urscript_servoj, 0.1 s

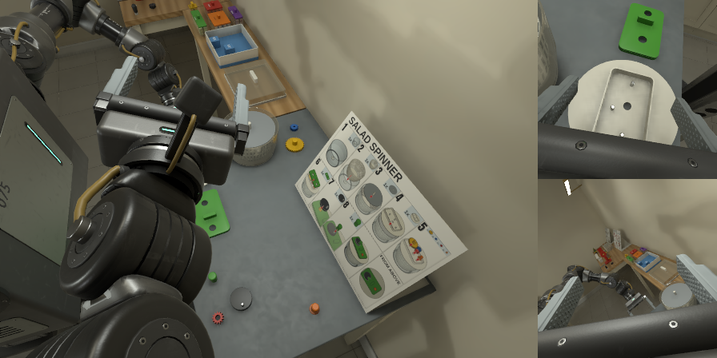R joints 89 48 -43 142 -42 -5 -36, 387 -53 603, 27 96 -7, 91 -28 -31, 110. L joints 48 85 -89 112 -27 27 -148, 332 363 101, 11 -77 -63, -99 -14 0, 110. Torso joints 860. Camera 395 -358 818, 16 56 -81, 96 -29 -2
servoj([1.5562, 0.8313, -0.7423, 2.4803, -0.7374, -0.0916, -0.6363]) # right
rq_move(0) # right
servoj([0.8439, 1.4818, -1.5552, 1.9610, -0.4709, 0.4687, -2.5861]) # left
rq_move(0) # left
set_torso([0.860])

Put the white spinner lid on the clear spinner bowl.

servoj([1.5565, 0.8323, -0.7417, 2.4821, -0.7370, -0.0920, -0.6350]) # right
servoj([0.7929, 1.4279, -1.5858, 1.8847, -0.4554, 0.4968, -2.6810]) # left
